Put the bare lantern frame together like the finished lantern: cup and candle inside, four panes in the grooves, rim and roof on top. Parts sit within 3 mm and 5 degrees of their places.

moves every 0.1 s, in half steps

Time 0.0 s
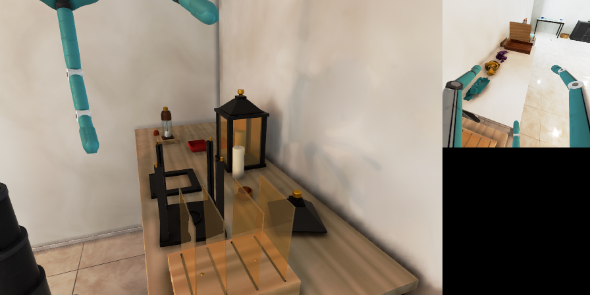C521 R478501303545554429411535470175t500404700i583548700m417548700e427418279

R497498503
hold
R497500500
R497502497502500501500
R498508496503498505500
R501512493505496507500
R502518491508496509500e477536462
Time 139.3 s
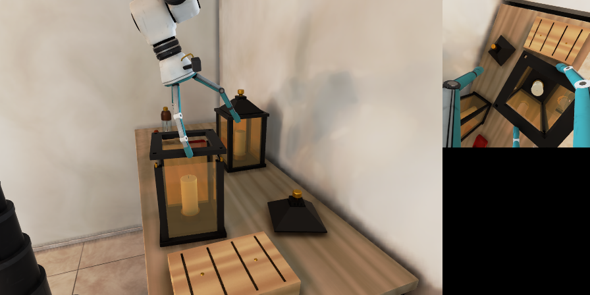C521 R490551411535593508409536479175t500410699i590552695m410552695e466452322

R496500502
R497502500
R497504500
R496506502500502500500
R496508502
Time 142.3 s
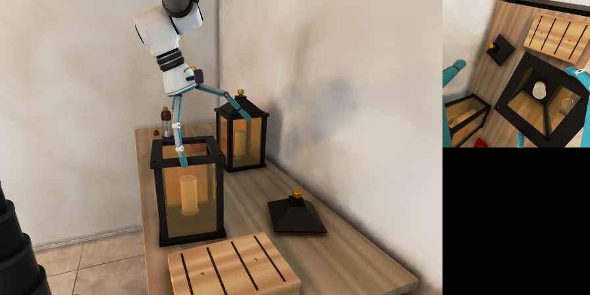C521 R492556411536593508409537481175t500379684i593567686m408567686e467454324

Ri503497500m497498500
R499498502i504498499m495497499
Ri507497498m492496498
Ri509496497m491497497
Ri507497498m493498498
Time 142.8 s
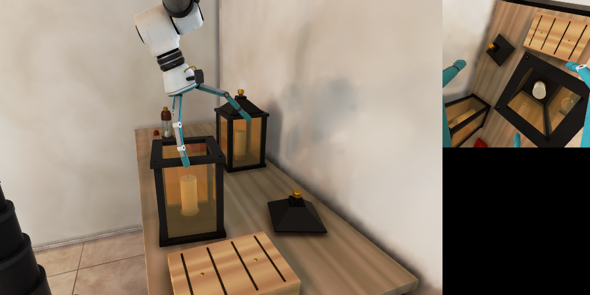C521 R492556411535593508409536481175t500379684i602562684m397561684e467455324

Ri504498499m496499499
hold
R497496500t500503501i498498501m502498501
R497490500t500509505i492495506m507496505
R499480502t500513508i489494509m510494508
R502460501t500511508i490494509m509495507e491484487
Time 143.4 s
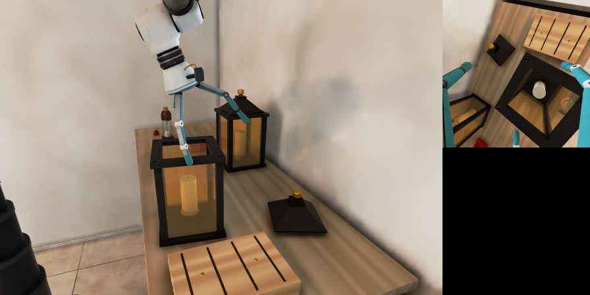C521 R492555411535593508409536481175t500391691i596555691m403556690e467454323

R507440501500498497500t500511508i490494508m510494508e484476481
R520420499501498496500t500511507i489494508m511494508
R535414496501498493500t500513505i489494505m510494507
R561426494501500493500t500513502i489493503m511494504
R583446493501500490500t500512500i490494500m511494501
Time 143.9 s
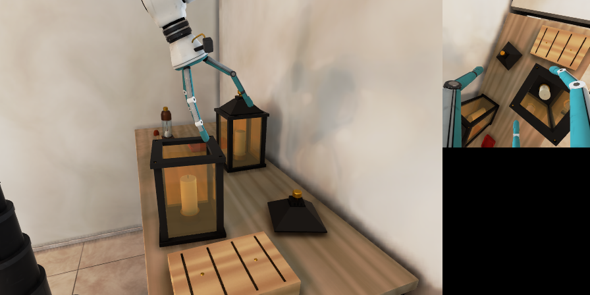C521 R500540411539592509410540480168t500411700i578545700m420546700e464450320

R600482491502498489500t500511500i490494500m510494500
R610514492502498486500t500512500i491495500m509494500e509524492
R611546490503498484500t500512500i490494500m510494500e516534500
R607566492504498483500t500511500i490494500m510494500e520544507
R599584496504498483500t500512500i490494500m510495500e527570502
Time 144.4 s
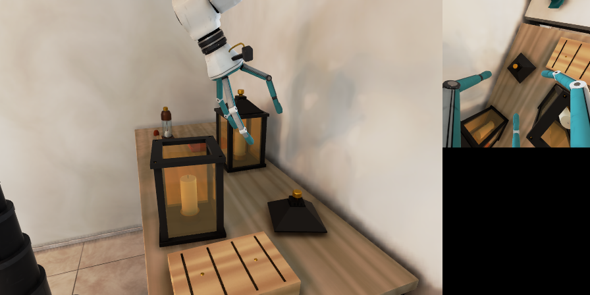C521 R524546410547587512415549480128t500431700i561535700m437536700e466454319

R594594499504498483500t500512500i490494500m510494500e529578506
R586600498503498484500t500511500i490494500m510494500e528576516
R578604501502498486500t500512500i490494500m510494500e525564527
R568602504502498489500t500512500i490494500m510494500
R556596506502498491500t500512500i490494500m510494500
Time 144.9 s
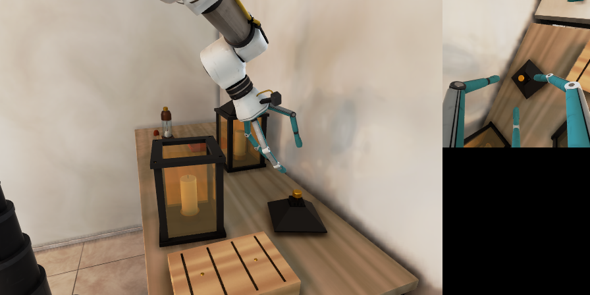C521 R542568410555583514420556480089t500452700i544525700m454526700e472469324

R543578505501498493500t500512500i490494500m510494500
R530560505t500512500i489494500m510494500
R517536504501500496500t500505500i489494500m511494500
R507520504t500504500i495498500m509495500
R502508501501500498500i497498500m505498500
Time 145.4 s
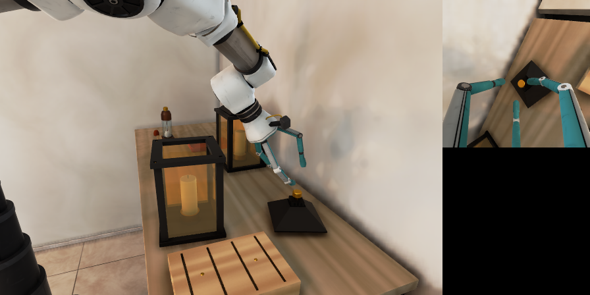C521 R548578411557581514422559480057t500465700i530518700m470517700e474476329

Rt500504499i496497499m503498499
Rt500501500i499499500m501499500
hold
Ri501501500
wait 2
R499500502499500502500
R500504503498500506500
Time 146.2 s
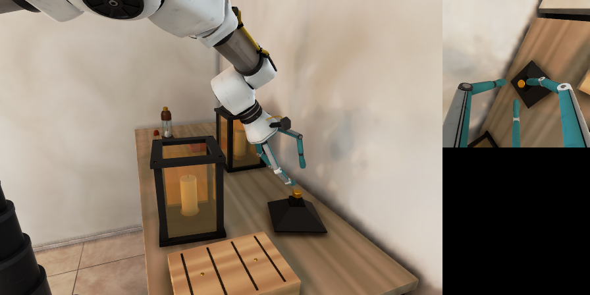C521 R548579411557581515422559480054t500467700i529517699m471516700e474477329

R505510504495500515500
R510518504494500522500
R515526505492500530500
R519532506493500536500
R519536506493500536500
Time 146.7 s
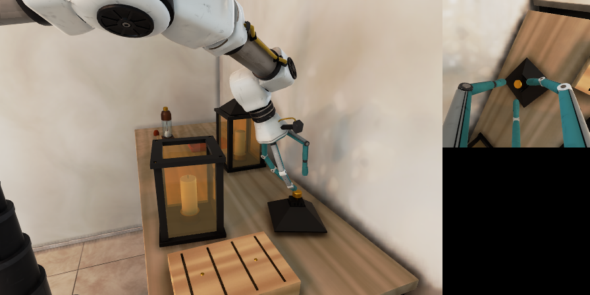C521 R550584411543590510413544477054t500467700i529517699m471516700e475482335

R518540507492500533500
R513538506495500524500
R512536505497500516500
R507530504498500509500
R504522501
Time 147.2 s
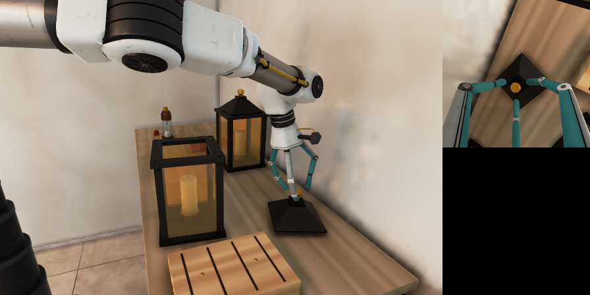C521 R553593412526596506407527476054t500467700i529517699m471516700e476493345

R502514501
R499508502t500503500i498499500m503499500
Rt500509500i493496500m508496500
Rt500513500i490494500m511494500
Rt500513500i490494500m511494500
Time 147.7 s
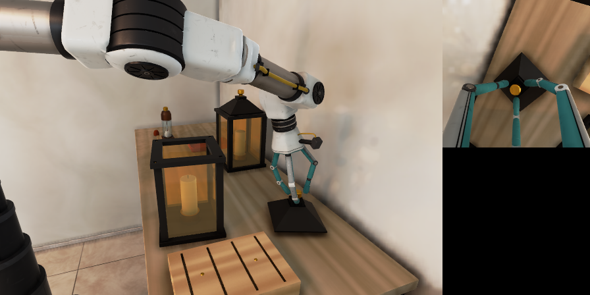C521 R554595412525597506407526476037t500476700i522513699m479512700e476495347

R497496500t500511500i490494500m511494500
Rt500501500i492495500m505497500
Rt500502499i499500500m502499499
Rt500516494i484491493m518489492
Rt500527489i472484486m530482485
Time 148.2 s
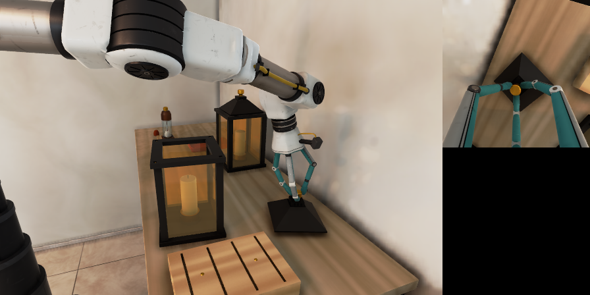C521 R554595412525597506407526476021t500484699i515508699m486509699e476495347

Rt500528489i469482485m533480484
Rm534480483
Ri469482484
Rt500527489
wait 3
R497488500
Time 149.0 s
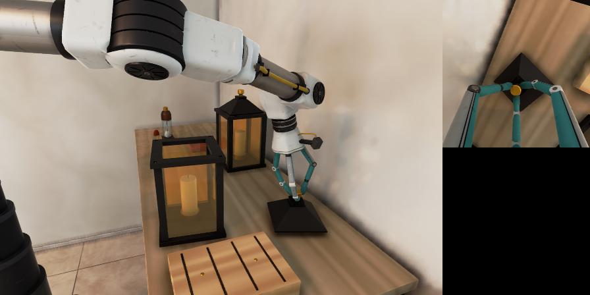C521 R554595412525597506406526476019t500484699i514508699m486509699e476495347

R494476500
R492452501
R489426501501498498500t500530488i464480481m538476479
R479398500t500533486i459477477m541473475
R472376499500496500500t500536484i455475474m545471472e498430466
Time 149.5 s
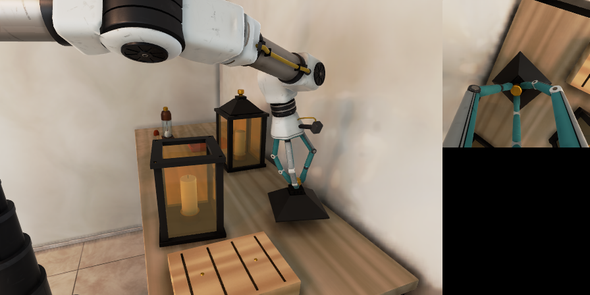C521 R552583412526596507407526475019t500485698i514508699m486509699e476489343

R459364499499496502500e493424462
R449362498499494504500e489422461
R438364499499494504500
R428368498499492504500
R420374497497492503500
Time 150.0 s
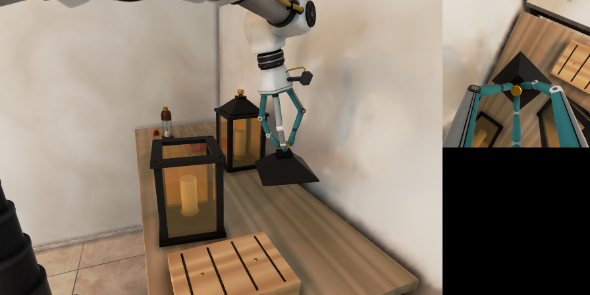C521 R540556411523597507408525471019t500486698i514509699m486509699e474472334

R413378496497492503500
R408382497499490504500
R400388496499490504500
R395394496499490504500
R389400497499490504500
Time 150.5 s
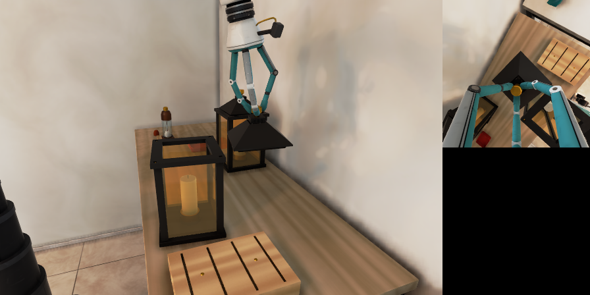C521 R523535410521597508409523465019t500486698i514509699m486509699e469459324

R384408497499490504500e473456464
R378418498496490505500e473458466
R374434496497490503500e475466468
R371454497497492503500e478474468
R375486495499494504500
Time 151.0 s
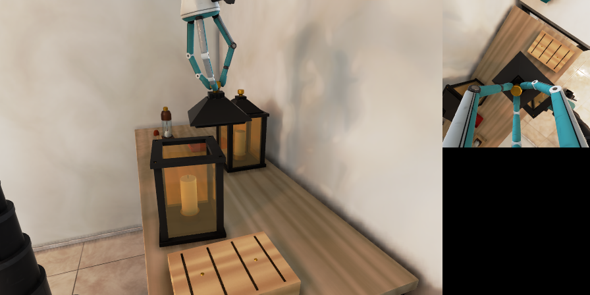C521 R495519409519598509412521458019t500486698i514509699m486509699e464451317

R384516497499494504500
R405546497t500535485i455475473m546471471
R428564498499496502500
R452568501
R470560501499498502500
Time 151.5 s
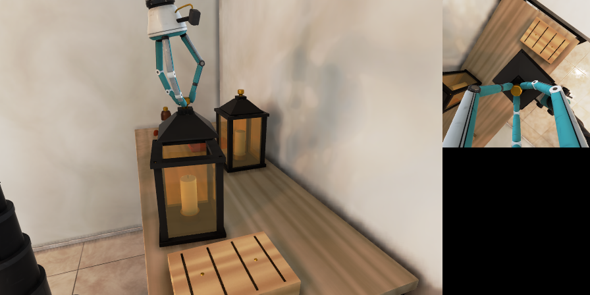C521 R478530408517598508413519455019t500486698i514509699m486509699e463452314

R484540500e504514495
R492522501
hold
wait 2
R497496500
R497498500
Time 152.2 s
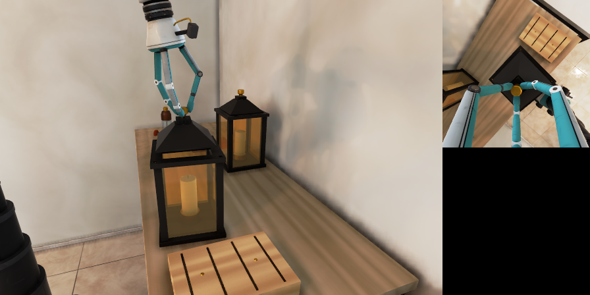C521 R477535408517598508413519455019t500486698i514509699m486509699e464454314

R497498500502498501500
R497500503
R497502503
R497506503502500501500
R497508503t500534486
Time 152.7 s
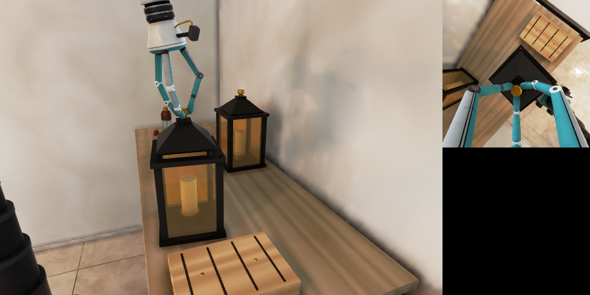C521 R478536408516598509413518454019t500486698i514509699m486509699e464455314

R499510502
R499510502
R496510502
R496510502
R494508500
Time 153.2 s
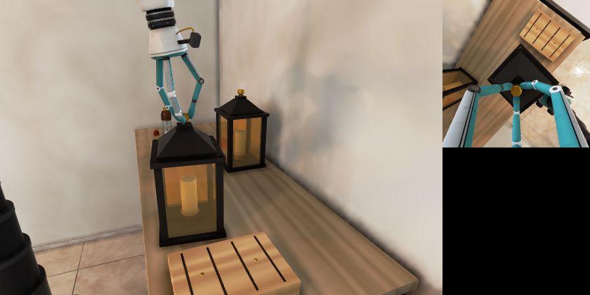C521 R478539408515598509413518454019t500485698i514508699m486509699e465456314

R497506500
R497504500
hold
hold
R497496500
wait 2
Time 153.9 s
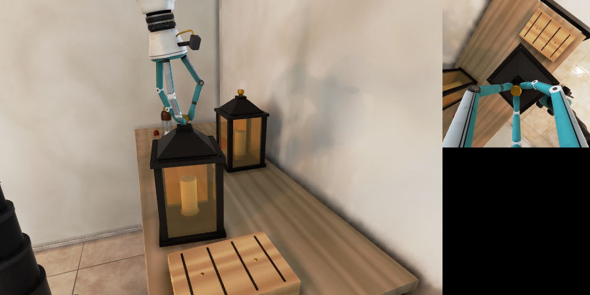C521 R478540408515598510413518454019t500485698i514508698m486509699e465457314

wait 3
R496498502t500519493i473486488m527482487
Rt500502499i497499499m503498499
Rt500499500i501500500m499500500
Rt500499500i501501500m499501500
Rt500499500i501501500m499501500
Rt500498500i501501500m498501500
Rt500492500i507504500m493504500
Rt500487501i510506500m490505500
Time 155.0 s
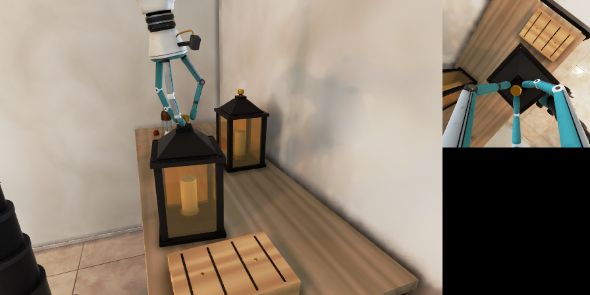C521 R478540408515598510413518454035t500476699i521512699m479513700e465457314

hold
R497496500
R497490500
R493482499
R487468494
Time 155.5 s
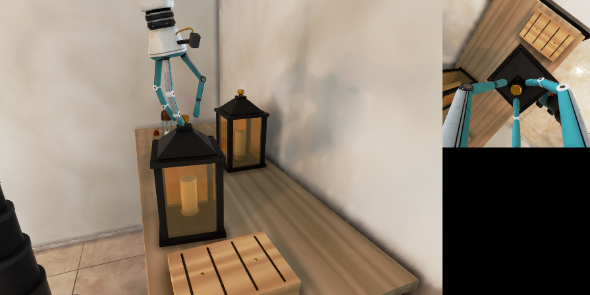C521 R477538408515598510413518454049t500469700i527516699m473516700e465457314

R478452489
R463432481
R451420474
R442416469
R441420465499500502500e469476460
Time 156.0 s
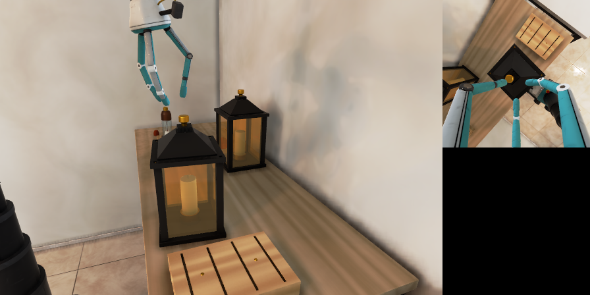C521 R469524403516598510413518455049t500469700i527516699m473516700e461453308

R445432469
R454446474
R466464484
R481478491
R489490498
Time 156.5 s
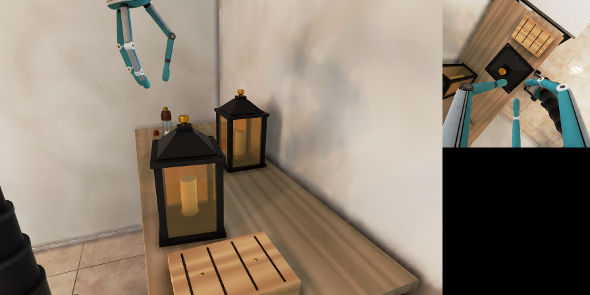C521 R462515398515598509413518454049t500469700i527516699m473516700e457449304

R494494500
hold
hold
hold
hold
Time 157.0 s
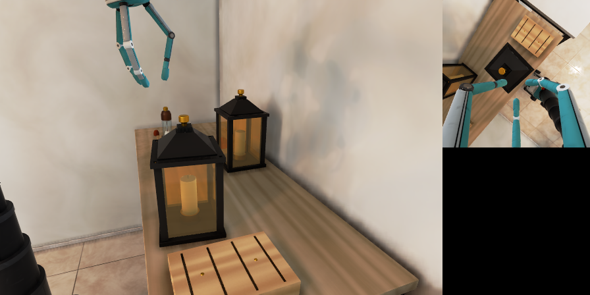C521 R462515398515598509413517454049t500469700i527516699m473516700e457449304

hold
hold
hold
hold
hold
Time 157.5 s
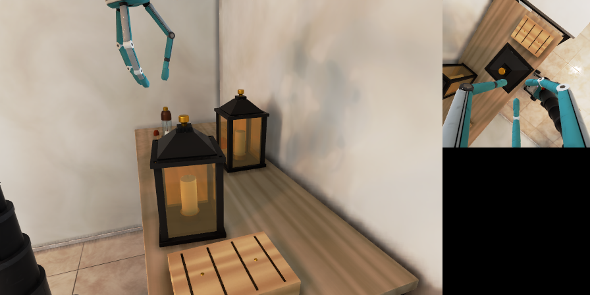C521 R462515398515598509413517454049t500469700i527516699m473516700e457449304

done
